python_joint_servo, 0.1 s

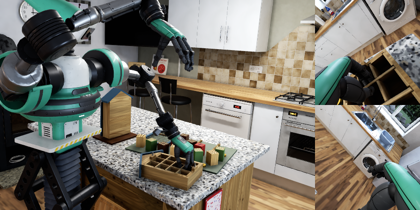R joints 121 22 -78 94 -96 100 -109, 431 7 525, 0 0 -100, 100 0 0, 96, tips 15 -12 123, 21 106 124, 4 106 125, -13 107 122, -28 104 102. L joints 21 83 -57 125 22 -42 66, 381 300 57, 3 1 -100, -100 7 -3, 4, tips 14 -36 125, 23 -55 126, 6 -55 126, -10 -42 56, -22 -42 51. Torso joints 405. Base. Camera 797 -815 608, -43 87 -23, 89 45 5
right.servo_j([2.105, 0.384, -1.356, 1.644, -1.669, 1.749, -1.902])
right.gripper.move(0.096)
right.move_thumb(0.015, -0.012, 0.123)
right.move_index(0.021, 0.106, 0.124)
right.move_middle(0.004, 0.106, 0.125)
right.move_ring(-0.013, 0.107, 0.122)
right.move_little(-0.028, 0.104, 0.102)
left.servo_j([0.364, 1.453, -0.994, 2.174, 0.389, -0.727, 1.151])
left.gripper.move(0.004)
left.move_thumb(0.014, -0.036, 0.125)
left.move_index(0.023, -0.055, 0.126)
left.move_middle(0.006, -0.055, 0.126)
left.move_ring(-0.010, -0.042, 0.056)
left.move_little(-0.022, -0.042, 0.051)
torso.move(0.405)
base.move(0.000, 0.000, 0.000)

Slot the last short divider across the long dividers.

right.servo_j([2.105, 0.385, -1.356, 1.646, -1.669, 1.749, -1.902])
left.servo_j([0.388, 1.505, -0.973, 2.216, 0.466, -0.724, 1.107])
left.gripper.move(0.007)
left.move_thumb(0.014, -0.034, 0.125)
left.move_index(0.023, -0.058, 0.126)
left.move_middle(0.006, -0.057, 0.126)
left.move_little(-0.021, -0.041, 0.052)
